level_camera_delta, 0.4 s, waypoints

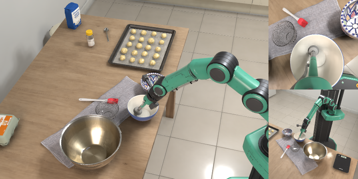R -37 1285 1157, -42 86 28, 78 19 59, 0. Camera 1306, -3 70 71, 100 4 0

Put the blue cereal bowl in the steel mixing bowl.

R496406485500497500500
